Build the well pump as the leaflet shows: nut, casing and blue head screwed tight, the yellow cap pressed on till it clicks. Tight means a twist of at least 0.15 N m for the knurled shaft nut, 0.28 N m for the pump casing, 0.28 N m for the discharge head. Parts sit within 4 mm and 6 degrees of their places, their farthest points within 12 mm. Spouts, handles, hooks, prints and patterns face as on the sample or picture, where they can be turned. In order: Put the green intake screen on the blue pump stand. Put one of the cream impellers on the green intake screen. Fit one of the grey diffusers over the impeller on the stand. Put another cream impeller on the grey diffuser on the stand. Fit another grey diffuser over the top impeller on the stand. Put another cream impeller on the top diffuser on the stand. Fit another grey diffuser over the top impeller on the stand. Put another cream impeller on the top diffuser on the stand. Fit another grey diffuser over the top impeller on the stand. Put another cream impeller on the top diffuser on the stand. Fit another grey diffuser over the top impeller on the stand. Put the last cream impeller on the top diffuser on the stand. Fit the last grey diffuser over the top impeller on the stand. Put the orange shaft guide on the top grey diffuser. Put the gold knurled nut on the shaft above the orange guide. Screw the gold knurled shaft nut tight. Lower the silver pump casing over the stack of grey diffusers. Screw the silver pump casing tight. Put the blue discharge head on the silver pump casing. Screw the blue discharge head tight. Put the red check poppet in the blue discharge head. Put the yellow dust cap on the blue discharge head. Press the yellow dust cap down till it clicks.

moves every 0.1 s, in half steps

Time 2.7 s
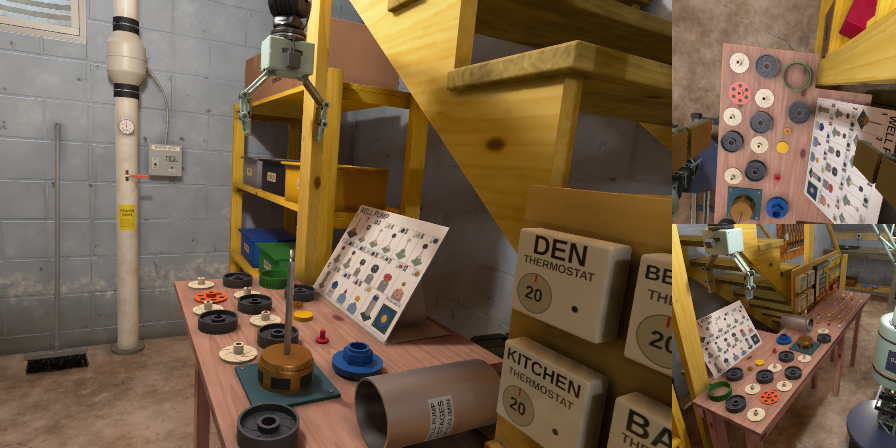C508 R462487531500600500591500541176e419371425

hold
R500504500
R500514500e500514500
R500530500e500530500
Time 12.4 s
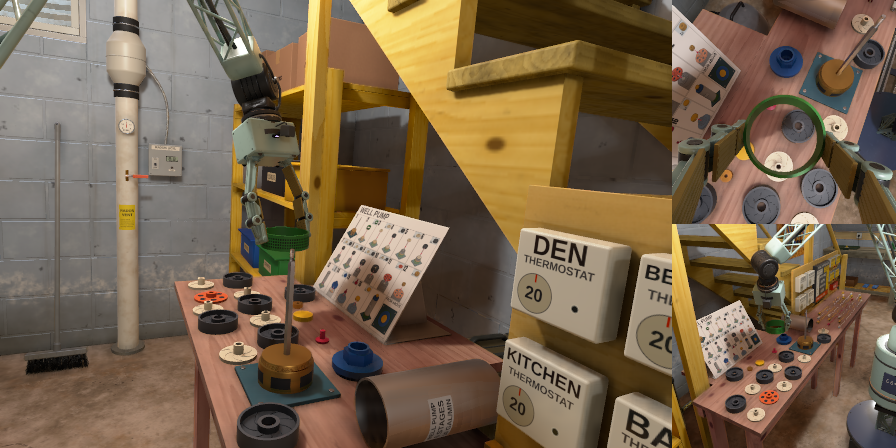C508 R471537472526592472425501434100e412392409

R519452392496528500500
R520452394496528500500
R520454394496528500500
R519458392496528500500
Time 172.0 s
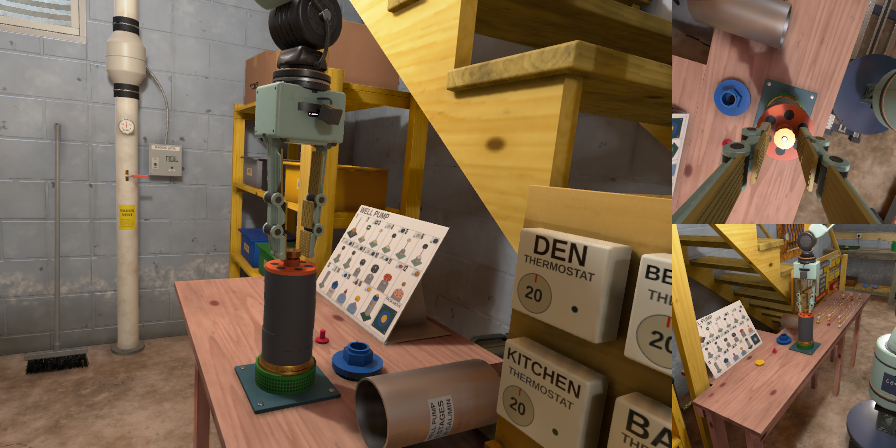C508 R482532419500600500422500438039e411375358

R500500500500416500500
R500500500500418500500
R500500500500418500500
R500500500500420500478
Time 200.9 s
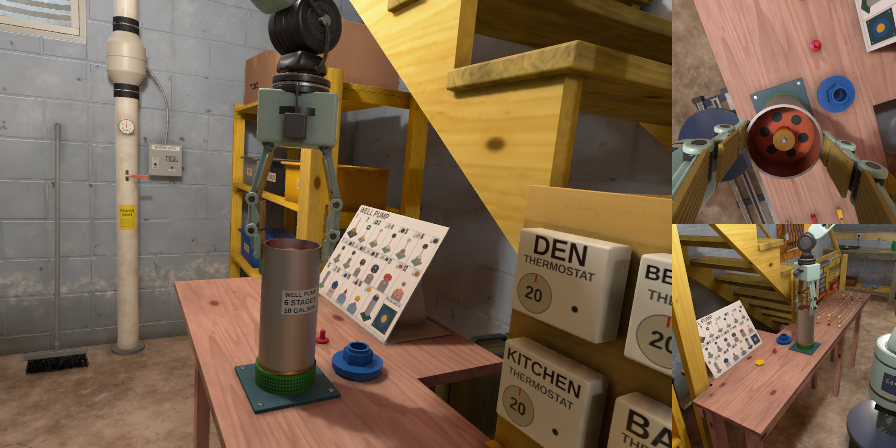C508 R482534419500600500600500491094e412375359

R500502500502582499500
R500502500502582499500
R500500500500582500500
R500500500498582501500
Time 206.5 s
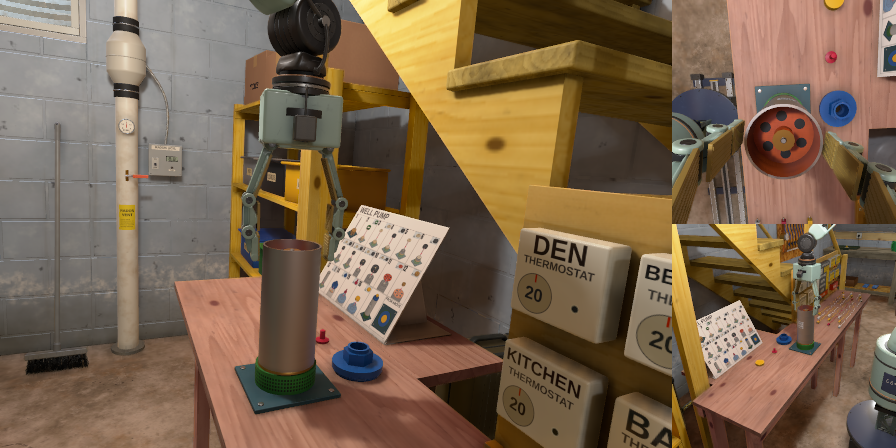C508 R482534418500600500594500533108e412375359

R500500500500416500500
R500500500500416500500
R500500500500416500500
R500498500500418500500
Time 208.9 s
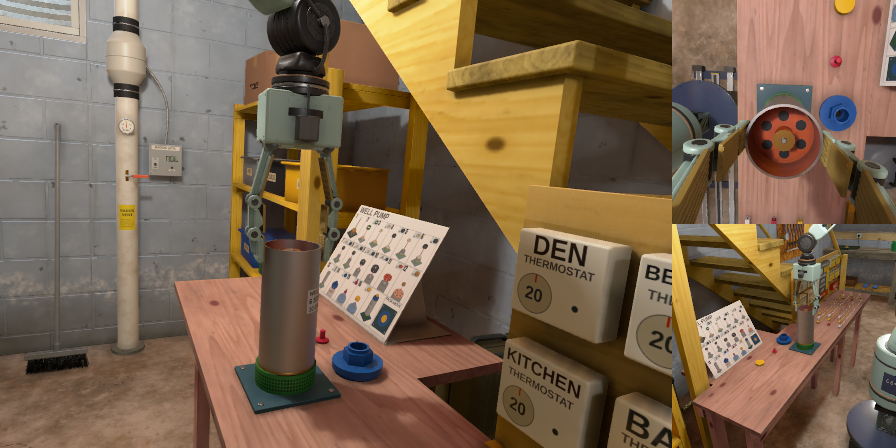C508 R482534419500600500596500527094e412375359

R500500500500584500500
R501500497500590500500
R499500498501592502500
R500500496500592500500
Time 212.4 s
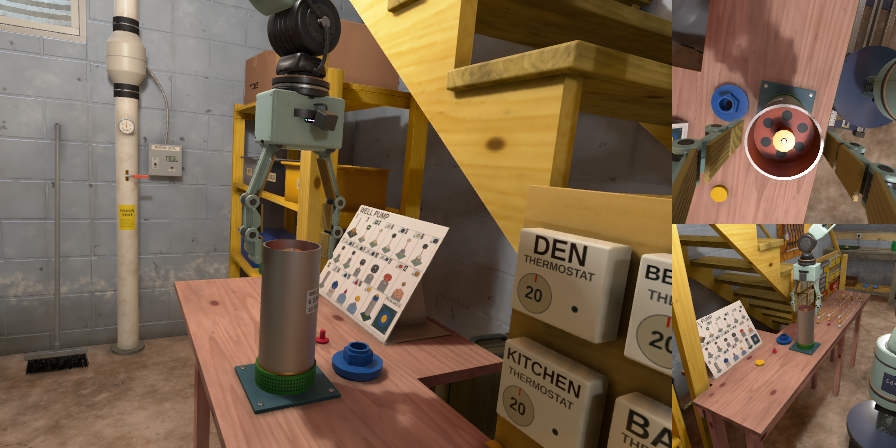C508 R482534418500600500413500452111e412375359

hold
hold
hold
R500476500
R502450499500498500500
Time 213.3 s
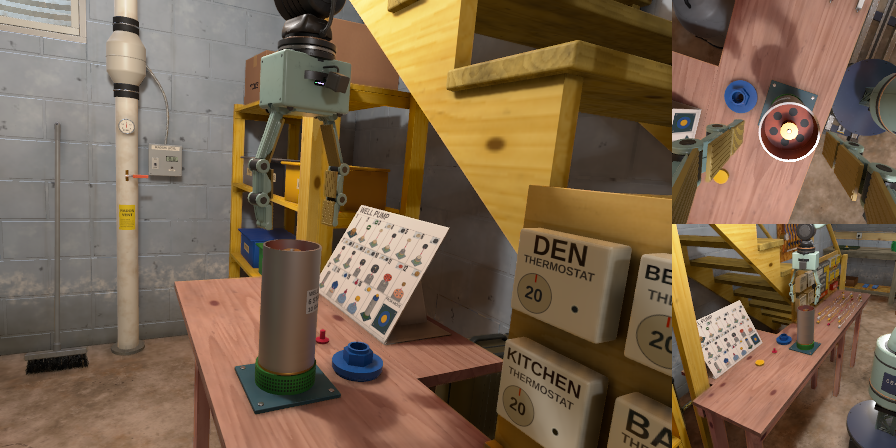C508 R485520420501600501423501437103e407374355

R540512519498422501460
R541516521500420500466
R540514519500420500500
R540514519502420499500
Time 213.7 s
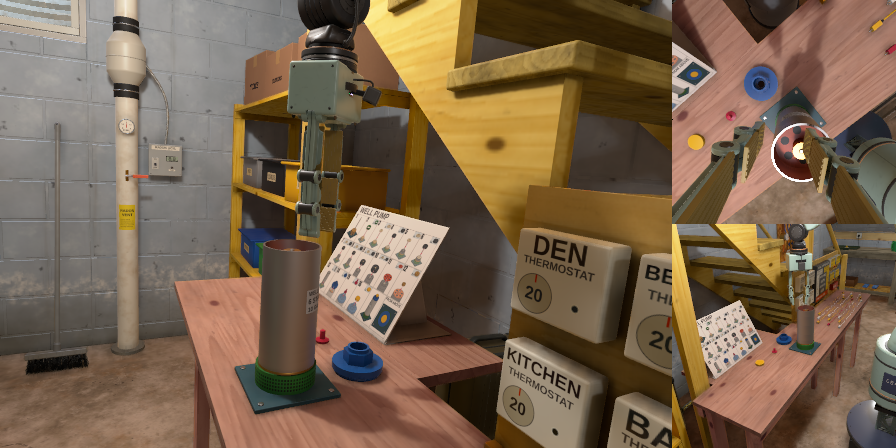C508 R493523424499600500470499405056e416376361

R540512519502422499500
R540514519501424497500
R538524520501428497500
R538536520501438497500
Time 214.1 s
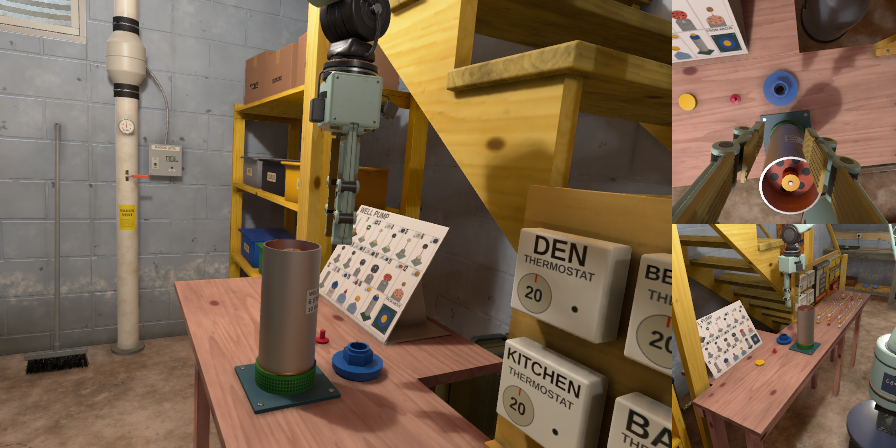C508 R501526428499600500525500403056e423379366

R540562519501462497500
R540588519
R537602519
R537602519
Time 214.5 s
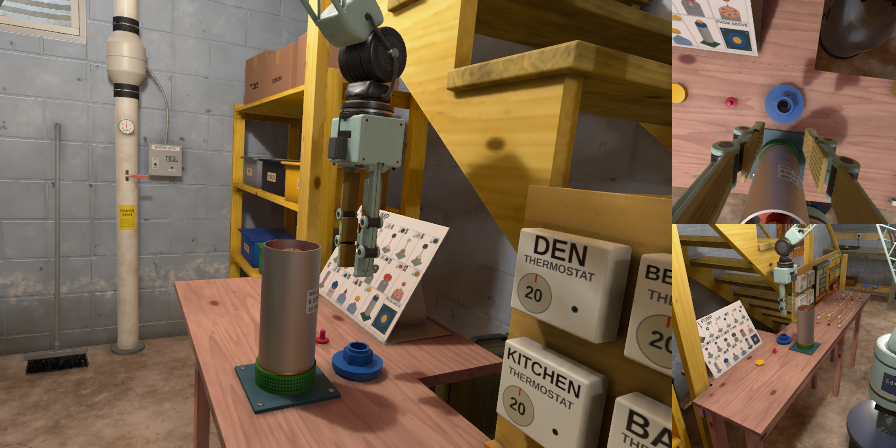C508 R510543432499600499542500409056e436386376

R534598518
R534590516
R524568512
R517546507
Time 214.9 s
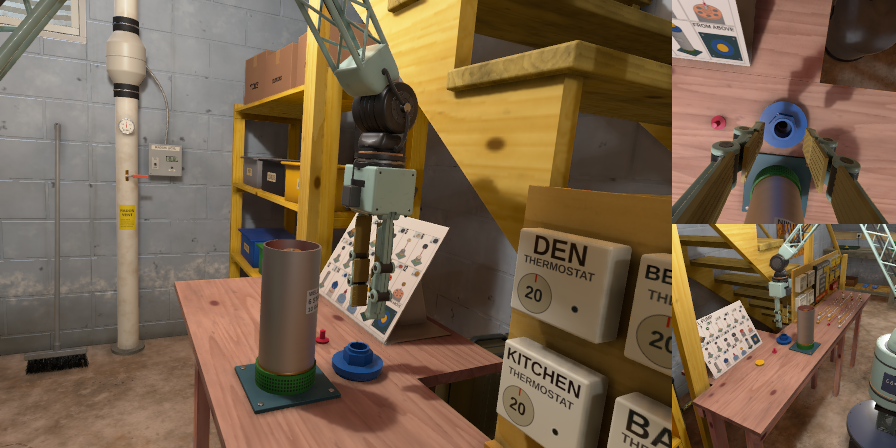C508 R516561436499600499541500409056e449395385

R505520502
hold
R500498500
hold
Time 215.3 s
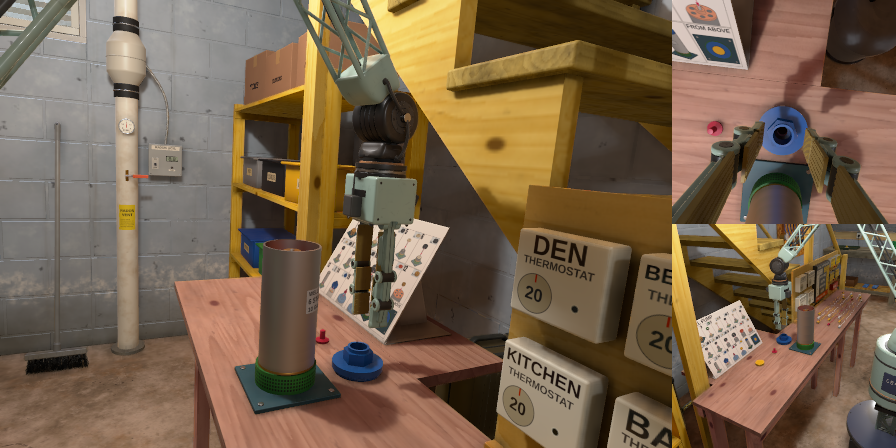C508 R517564436500600500541500409056e451395386

hold
hold
R494514497
R486532494
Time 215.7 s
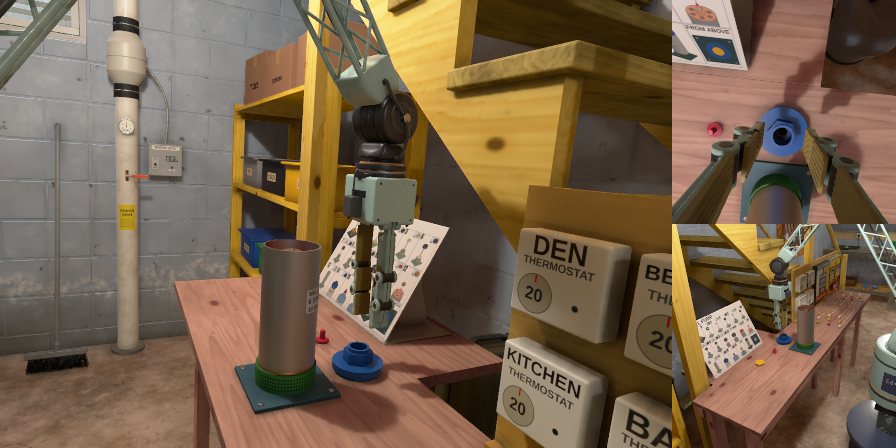C508 R517565436500600500541500409056e451396386

R483546493
R485550492
R491546496
R495538498
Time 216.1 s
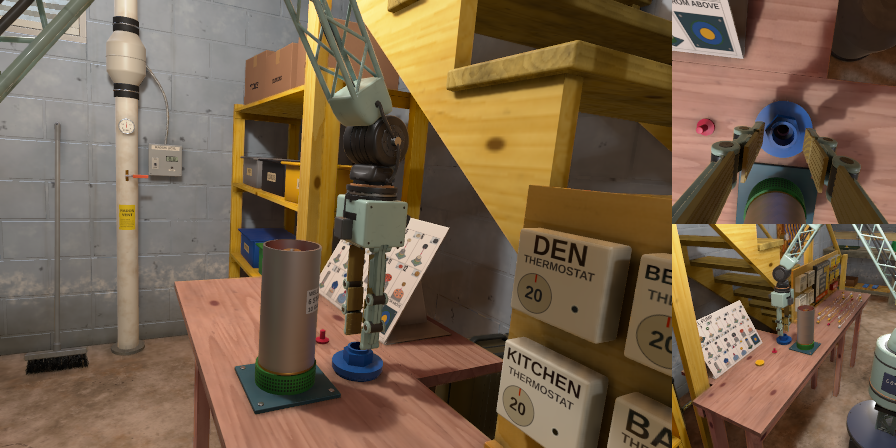C508 R514573435500600500541500409056e454399389

R497520499
R500508500
hold
R502500499500500500473
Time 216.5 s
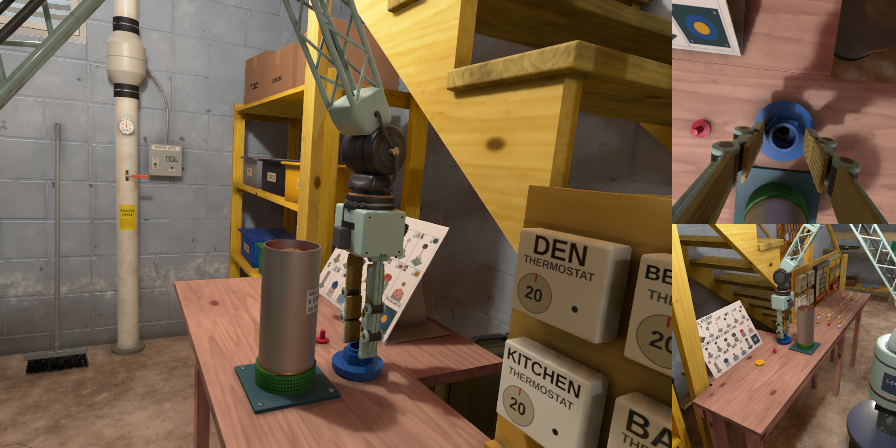C508 R514578435500600500541500409056e456400390

hold
R500500500
hold
hold
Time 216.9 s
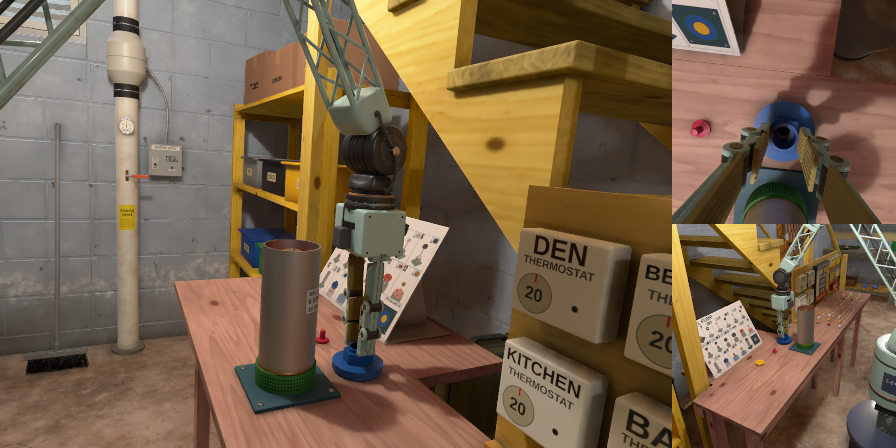C508 R514577434500600500541500409039e456400390

hold
hold
hold
R500474500
R500444500
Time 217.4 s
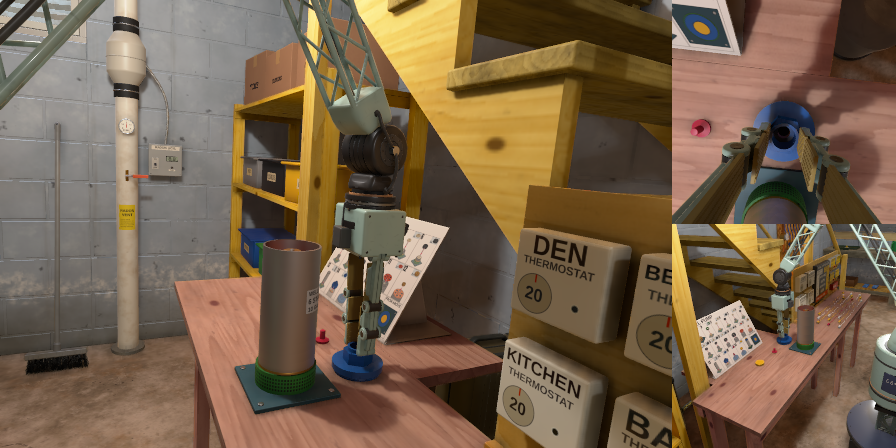C508 R514576434500600500541500409039e455399390

R500410500
R500396500
R500386500
R501384502
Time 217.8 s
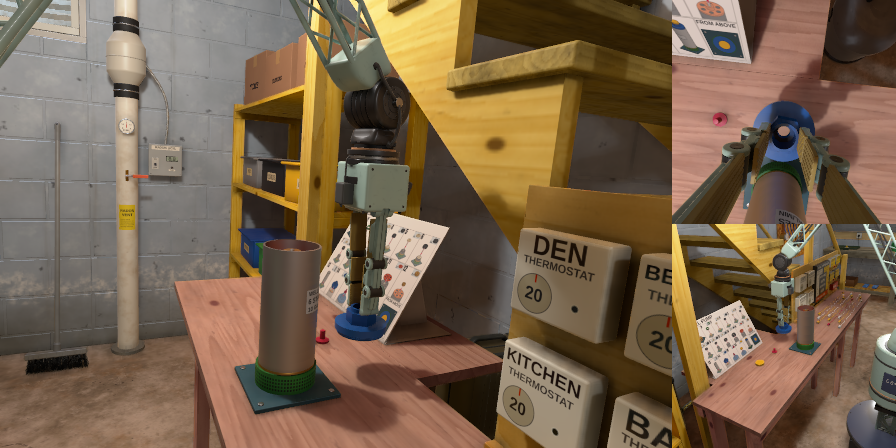C508 R514555434501600500541500409039e444391381

R499388498499498503500
R496396497499490503500
R496426497500462500500
R494456497500434500500
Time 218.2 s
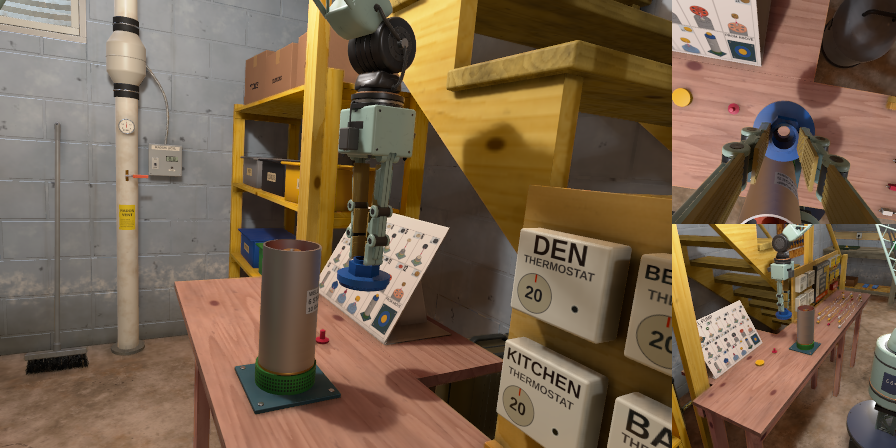C508 R513536434500600500546500411039e435385374

R492476498498420501500
R491476496498418501500
R488476495500418500500
R488478495500418500500
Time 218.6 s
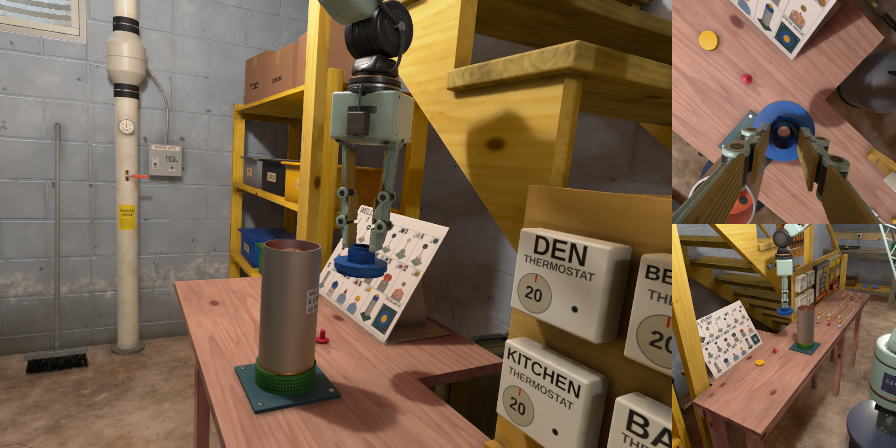C508 R511529433500600500591500458039e431383372

R490480494500420500500
R490478494498420501500
R490476494498418501500
R488476495500416500500
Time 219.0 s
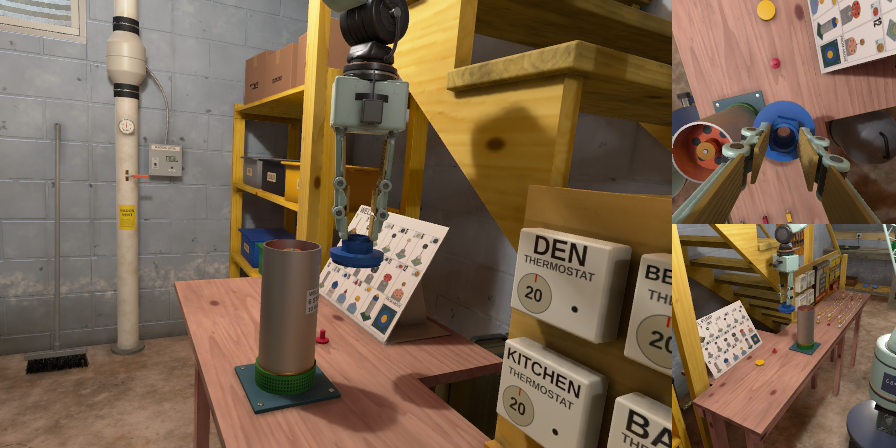C508 R509525432500600500599500516039e428381369

R489478497500418500500
R488478495500418500500
R490478494498418501500
R490476494498418501500
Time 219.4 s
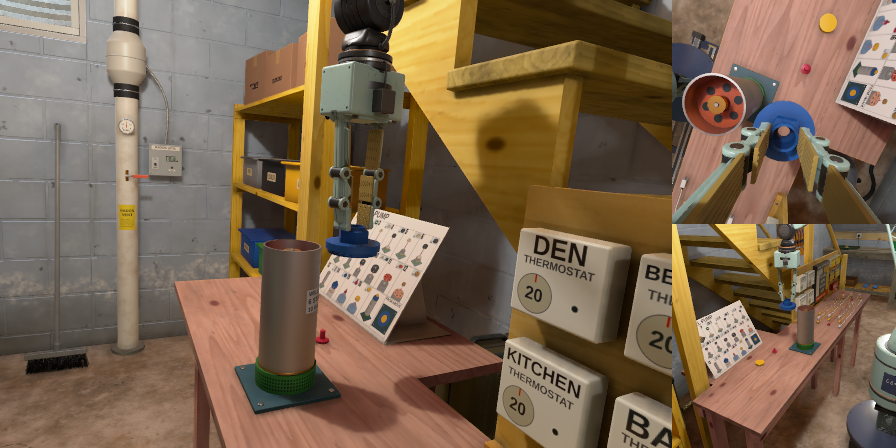C508 R507520431501600500572500570039e424380367

R491476496501418502500
R488478495501418502500
R490478494500418500500
R488476495500420500500
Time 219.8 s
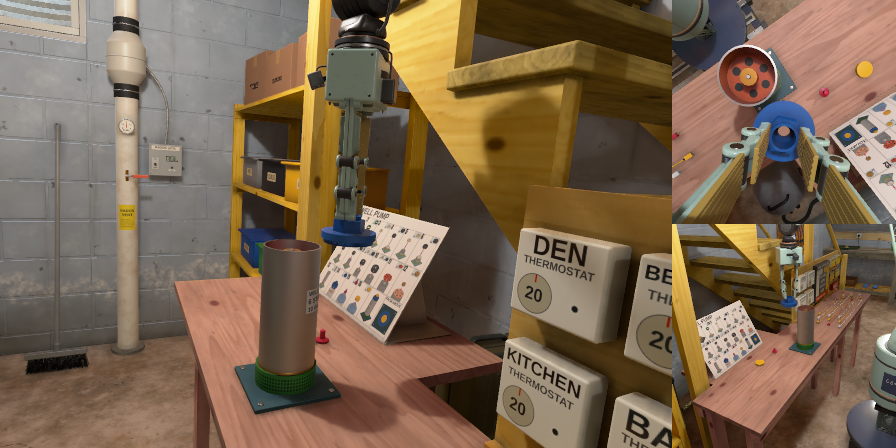C508 R504516430500600501520499598039e421378364

R487478493498420501500
R482482492498422501500
R462486480500440500500
R437488468500462500500
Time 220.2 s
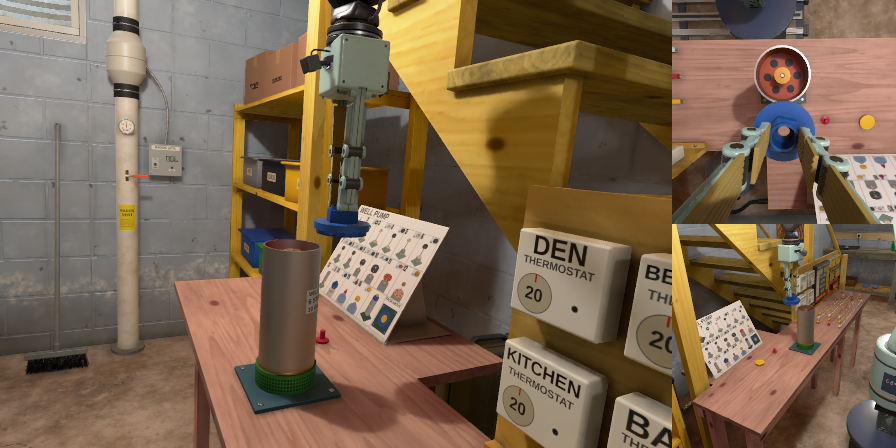C508 R500512427500600500467500594039e416377361

R417494458500482500500
R414502458
R435514467499500503500
R465520480
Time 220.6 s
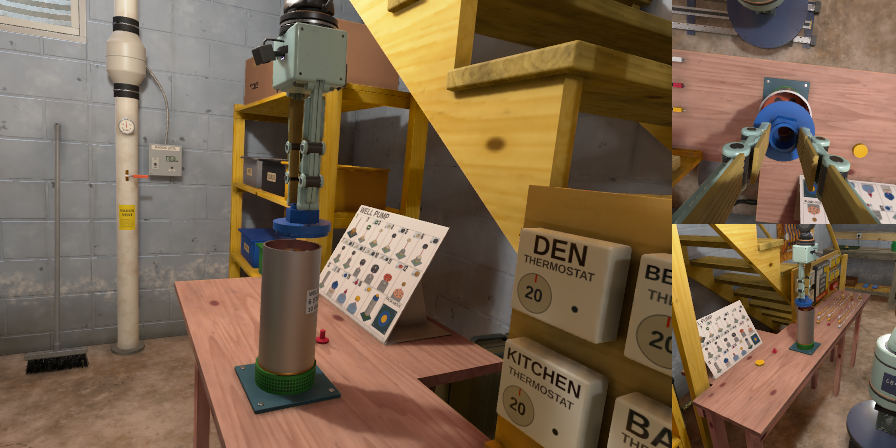C508 R484512419502600501459500591039e403373351

R487518493
hold
hold
hold
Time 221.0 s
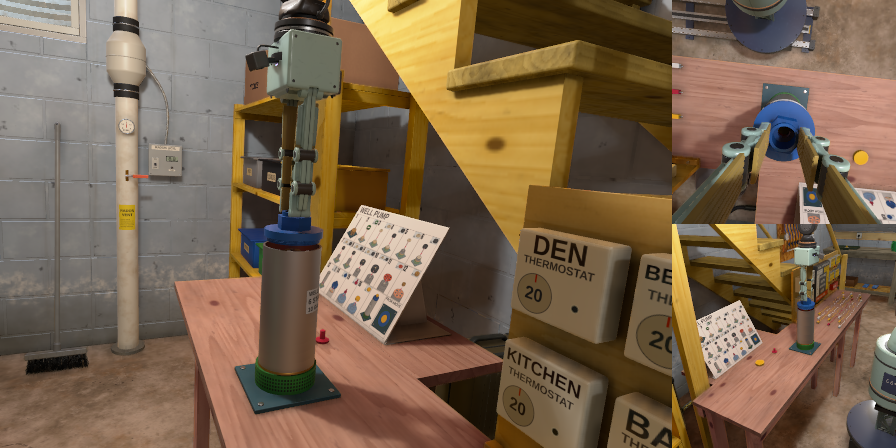C508 R482515418500600500460500591039e403373352

R500506500
R500512500
R500514500500498500500
R500510500
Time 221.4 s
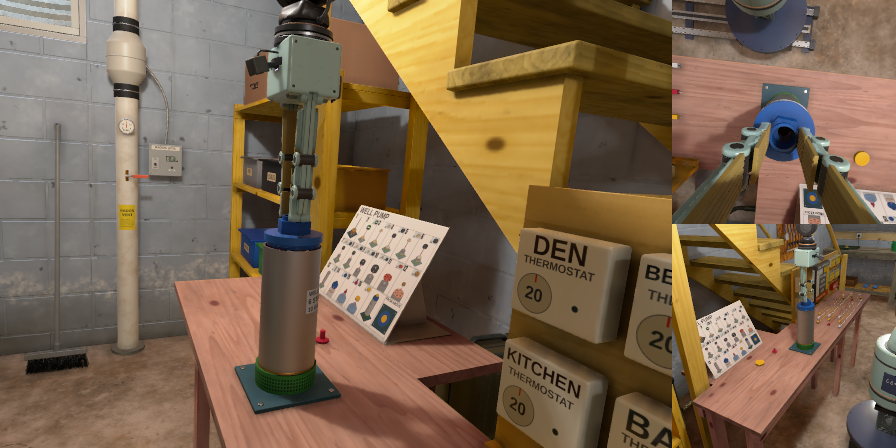C508 R482517418500600500459500591039e404373352

hold
hold
R500502500500534500500
R500504500500568500500
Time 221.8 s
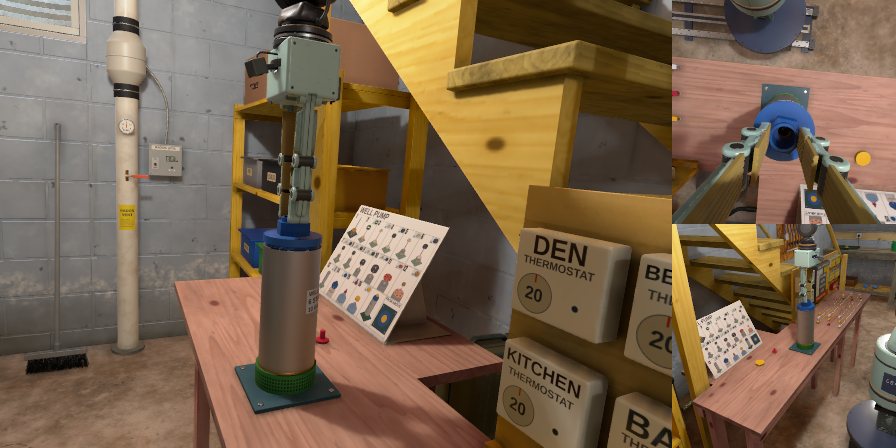C508 R482517418500600500461500592039e404373352

R502504499500584500500
R502502499500586500500
R502502499500586500500
R502502499500584500500
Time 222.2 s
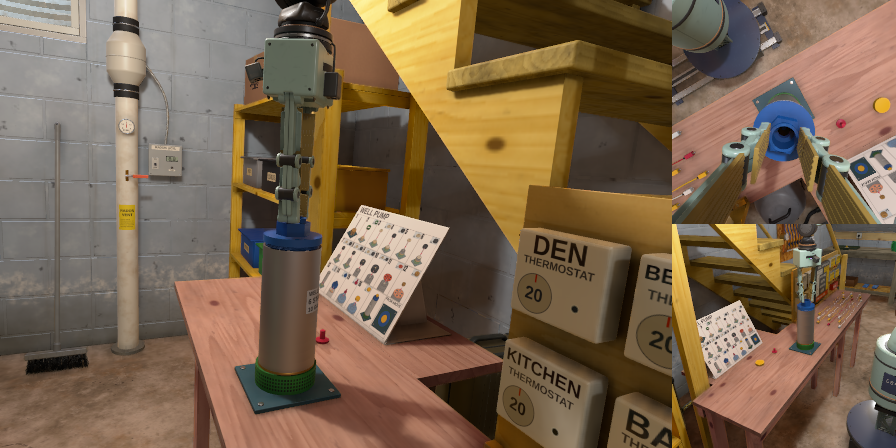C508 R482517419500600500527500596039e404373352

R502502499500584500500
R502502499500584500500
R502502499500584500500
R501502497500584500500
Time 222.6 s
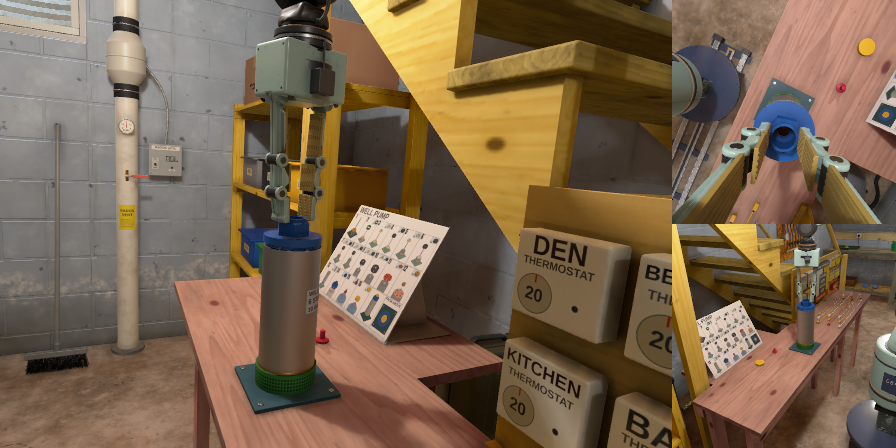C508 R482517419500600500577500563039e404373352

R501502497500586500500
R501502497500586500500
R501502497500586500500
R499502498498584501500
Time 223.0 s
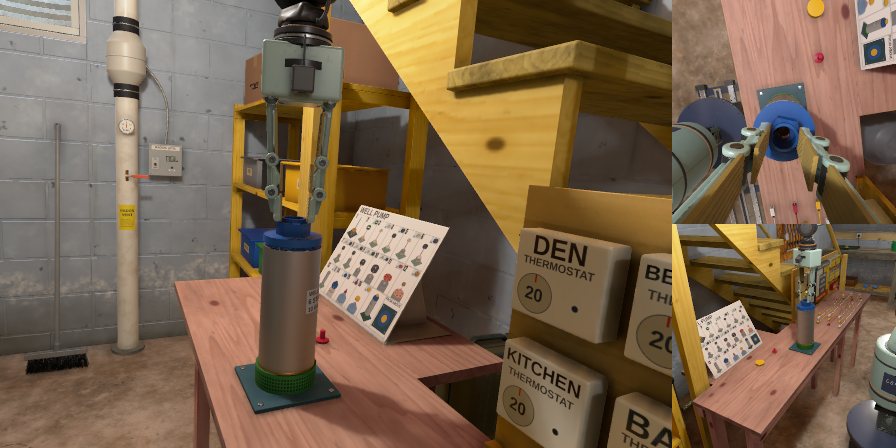C508 R482517419500600501600500507039e404373352

R499502498498584501500
R499502498498584501500
R499502498500584500500
R499502498500584500500
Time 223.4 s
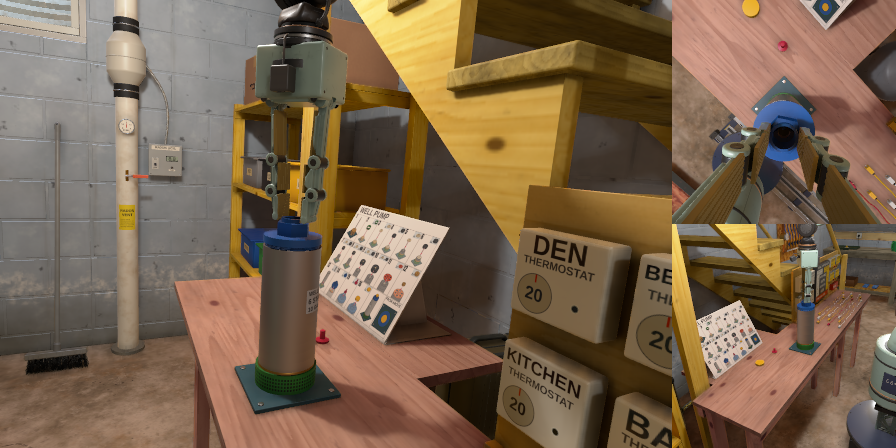C508 R482517419500600500586500448039e404373352

R499502498500584500500
R499502498500584500500
R499502498500586500500
R499502498500584500500
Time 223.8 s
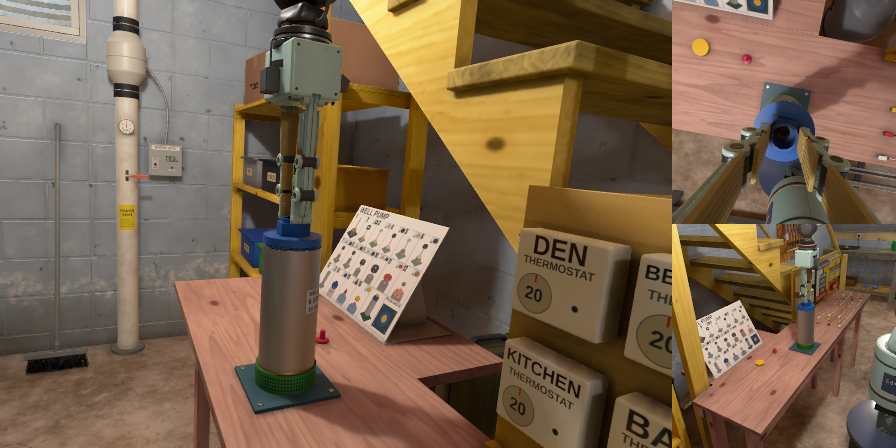C508 R482517419501600500540500408039e404373352

R499502498501584502500
R497502499501584502500
R497502499500584500500
R497502499500584500500
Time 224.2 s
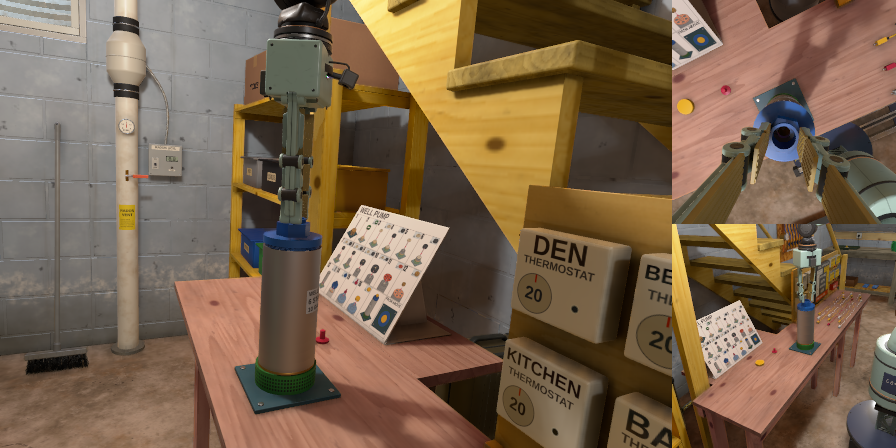C508 R482517418501600500480500402039e404373353

R497502499501584502500
R497502499501584502500
R498502501501584502500
R498502501500582500500
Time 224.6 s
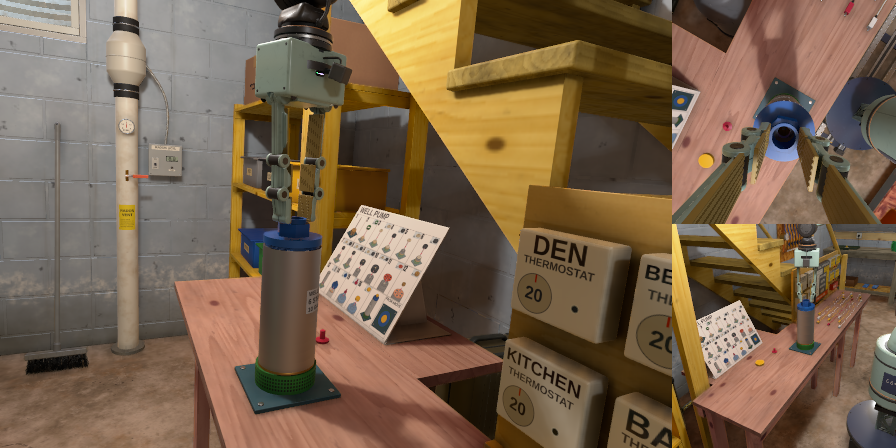C508 R482517418500600500432500426039e404373353

R498502501500582500500
R498502501500584500500
R498502501502584499500
R500502500502584499500
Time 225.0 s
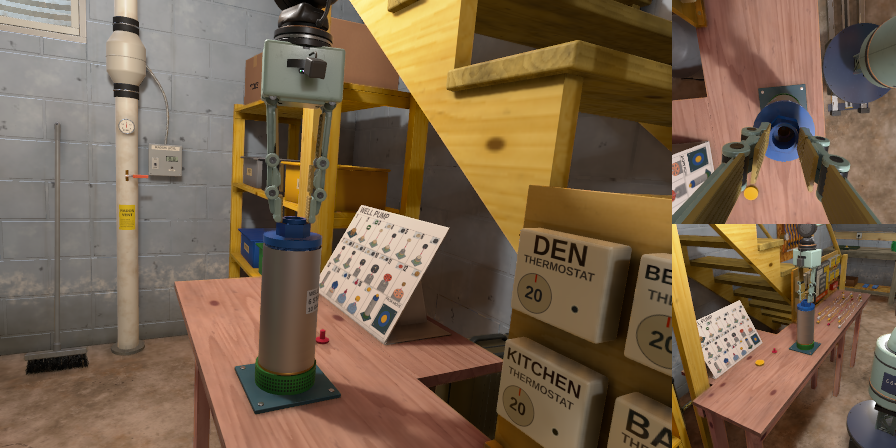C508 R482517418500600499401500486039e404373353

R500502500502584499500
R500502500500584500500
R500502500500584500500
R500502500500572500500
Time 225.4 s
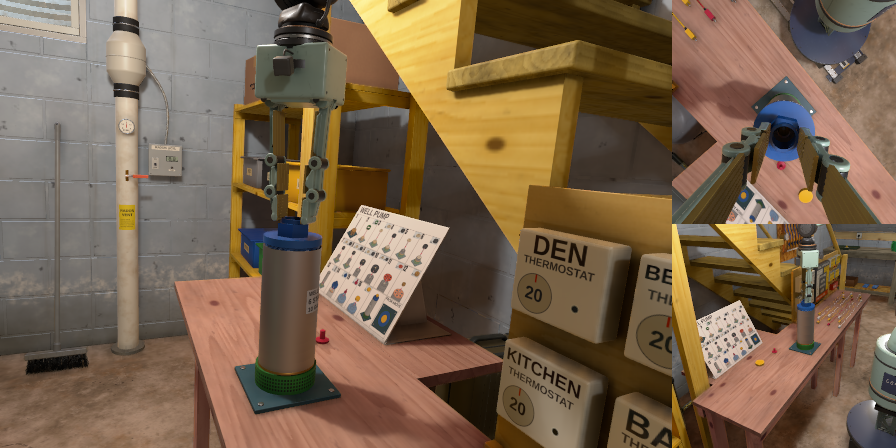C508 R482517418500600500411500546039e404373353

R500502500500542500500
hold
hold
R500500500500488500517
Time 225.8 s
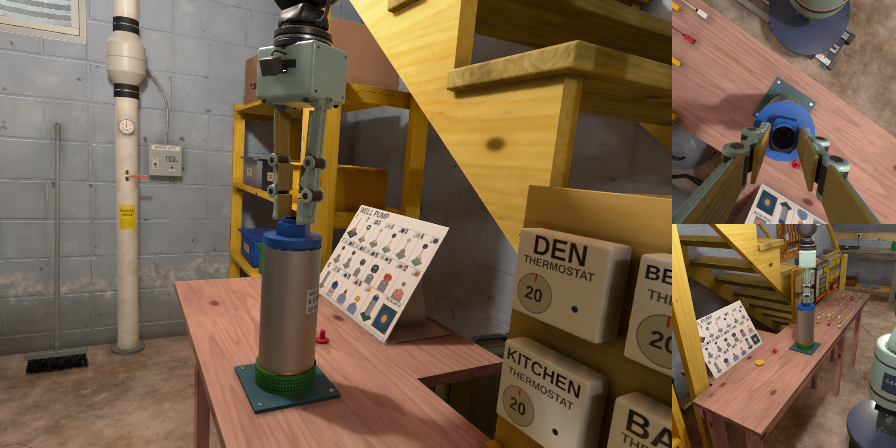C508 R482518418500600500421500562039e404373353

R500500500500472500500
R500500500500448500500
R500500500500428500500
R500500500500418500500
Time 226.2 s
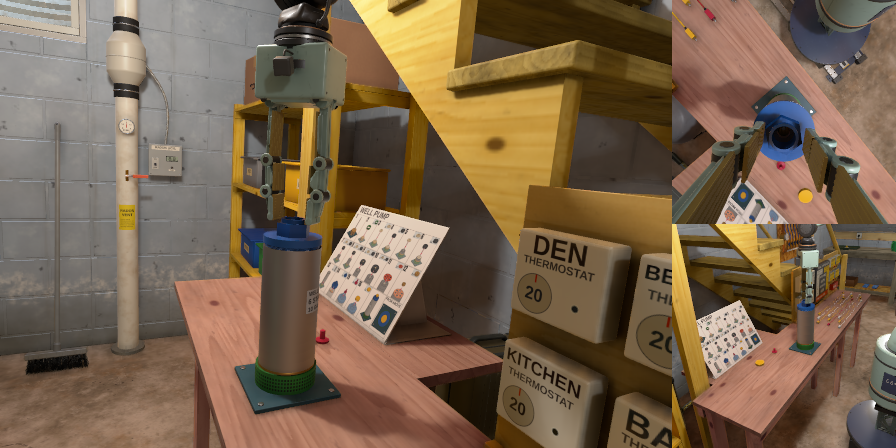C508 R482518418500600500405500532056e404373353

R500500500500414500500
R500500500500414500500
R500500500500416500500
R500500500500416500500
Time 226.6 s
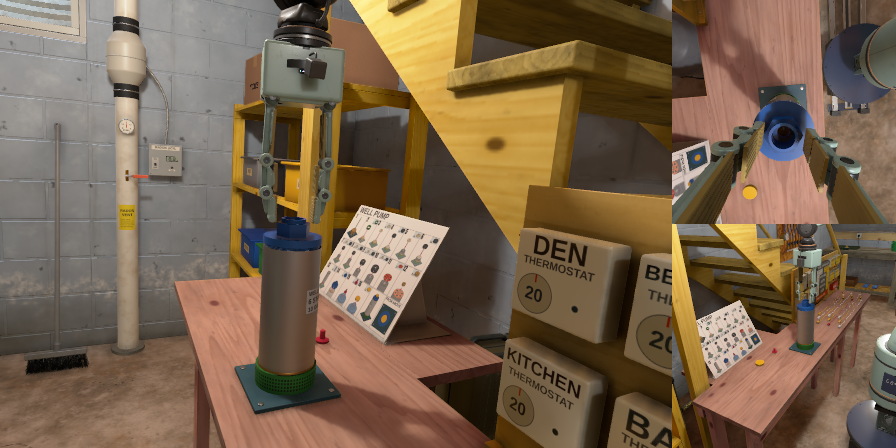C508 R482518418500600500405500470056e404373353

R500500500500416500500
R500500500500416500500
R500500500500416500500
R500500500500416500500
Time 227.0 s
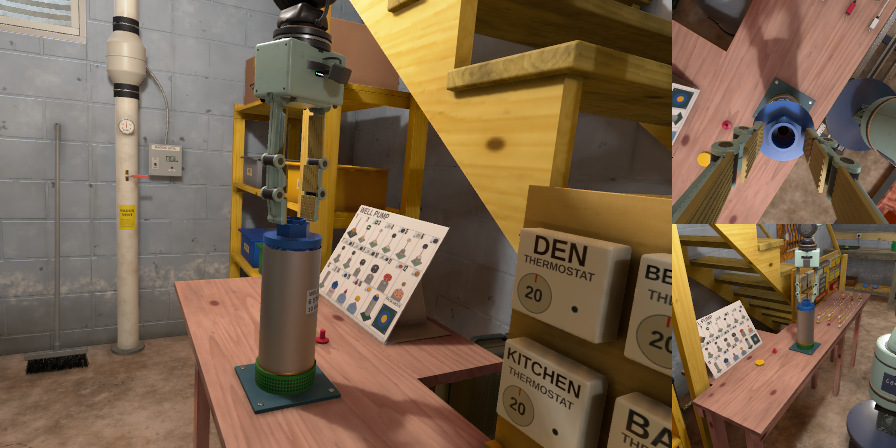C508 R482518418500600500440500420056e404373352

R500500500500416500500
R500500500500416500500
R500500500500416500500
R500500500500418500500
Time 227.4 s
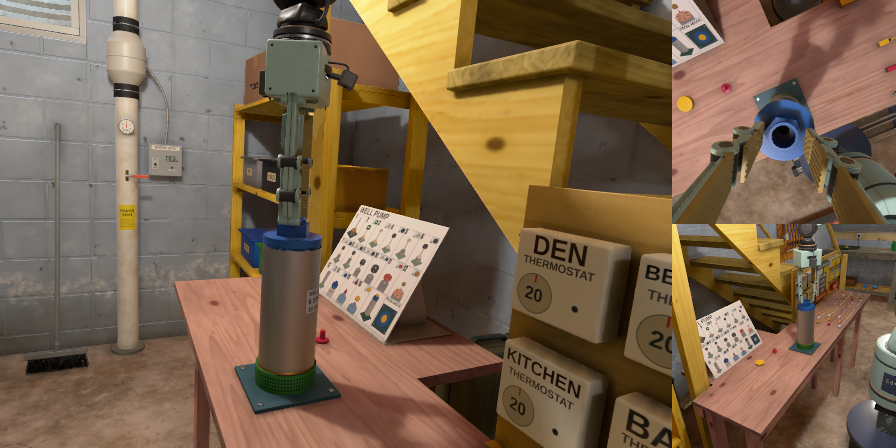C508 R482518418500600500497500400056e404373352

R500500500500418500500
R500500500500416500500
R500500500500416500500
R500500500500416500500
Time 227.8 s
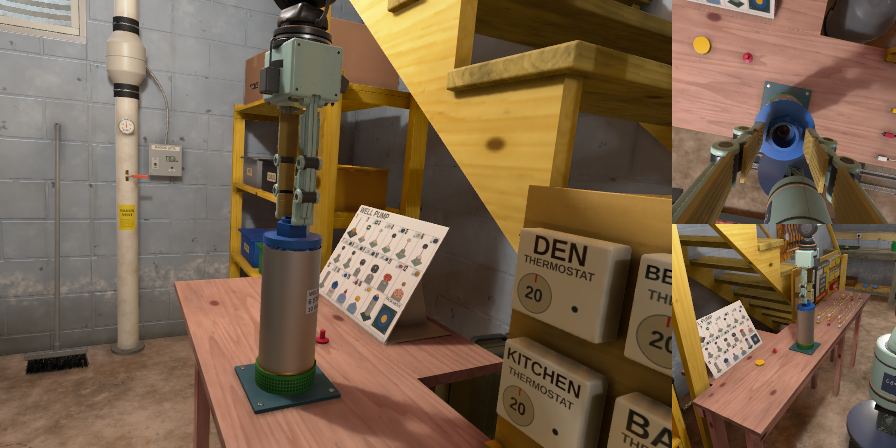C508 R482518418500600500555500417056e404373352

R500500500500416500500
R500500500500416500500
R500500500499416498500
R500500500499416498500
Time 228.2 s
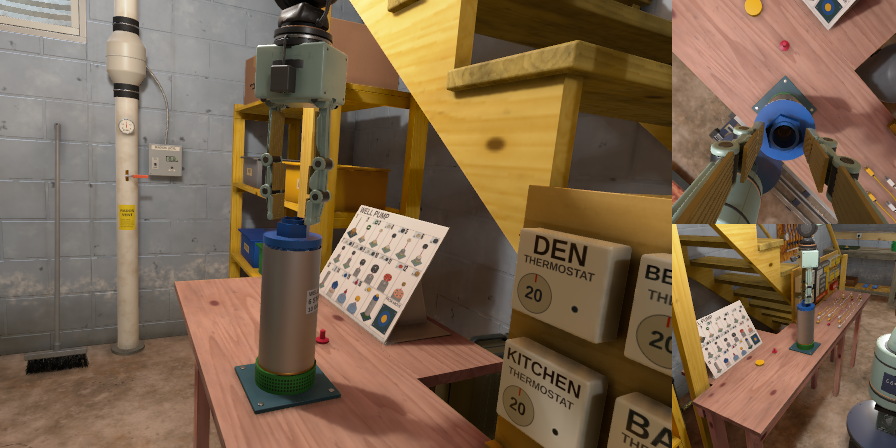C508 R482518418500600500593500464056e404373352

R500500500500416500500
R501500502500416500500
R500500500500416500500
R500500500500416500500
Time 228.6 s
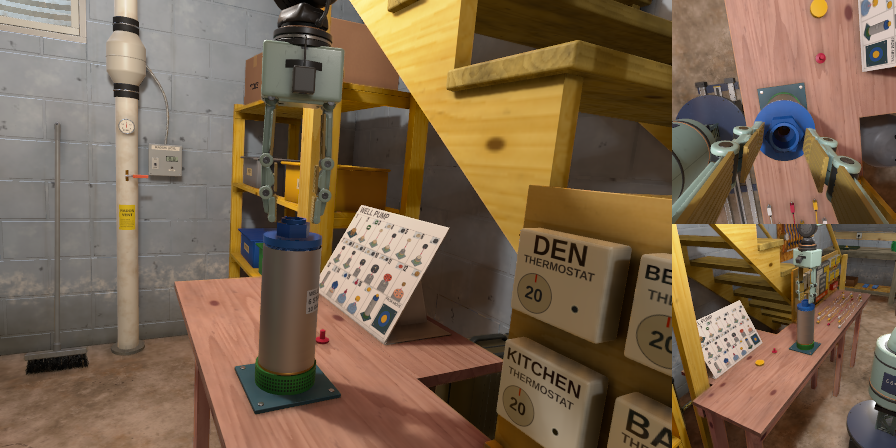C508 R482517418500600500597500525056e404373352

R502500499500416500500
R500500500500416500500
R500500500500416500500
R500500500500416500500
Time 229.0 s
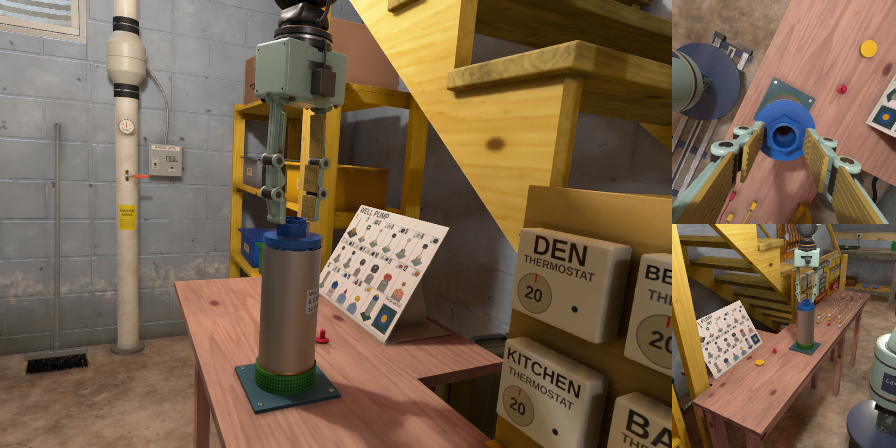C508 R482517418500600500565500576056e404373353

R500500500500416500500
R500500500500416500500
R500500500500416500500
R500500500500416500500
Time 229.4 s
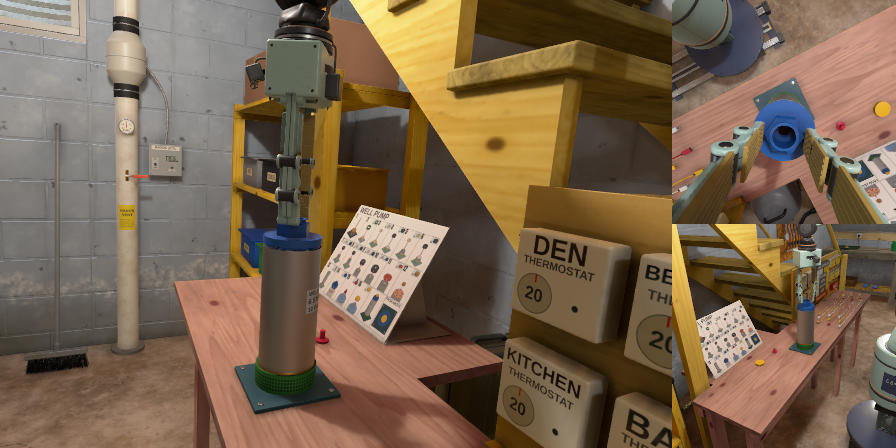C508 R482518418500600500508500600056e404373353

R500500500500418500472
R500500500500430500500
R500500500500452500500
R500500500500496500500
